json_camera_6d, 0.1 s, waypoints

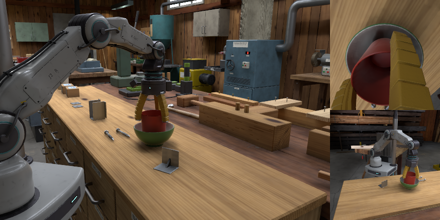R -41 33 992, 0 97 24, -24 23 -94, 88. Camera 366, 0 -97 -24
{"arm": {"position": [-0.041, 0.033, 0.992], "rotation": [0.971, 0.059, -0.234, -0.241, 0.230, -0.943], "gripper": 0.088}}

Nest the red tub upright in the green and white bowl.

{"arm": {"position": [-0.041, 0.038, 0.993], "rotation": [0.971, 0.058, -0.234, -0.241, 0.231, -0.943], "gripper": 0.094}}
